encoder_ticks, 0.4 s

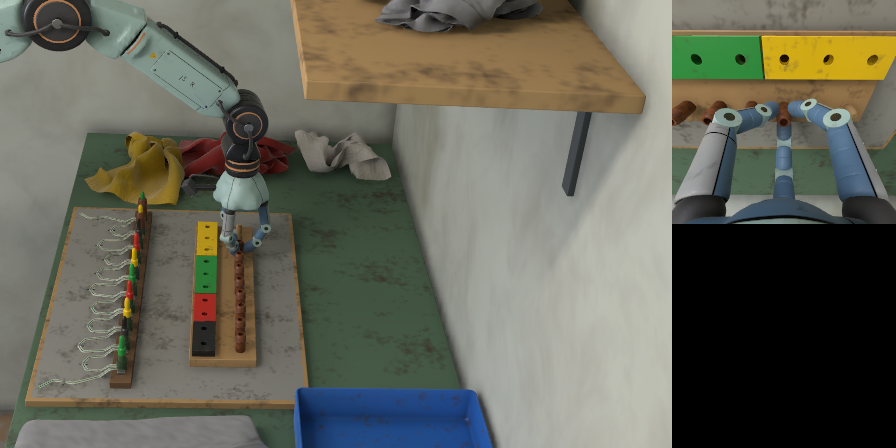R joints -7 58 65 -1 51 -51, 629 82 852, 1 0 -100, 51 86 0, 12, tips 0 -14 146, 13 6 146, -12 7 146. Torso joints 306. Base. Camera 556 -1575 1861, 13 86 -50, 99 -10 8
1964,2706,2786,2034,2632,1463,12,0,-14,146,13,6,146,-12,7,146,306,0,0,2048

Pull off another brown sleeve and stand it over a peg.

1964,2706,2786,2034,2631,1463,16,0,-18,146,15,8,146,-14,9,146,306,0,0,2048
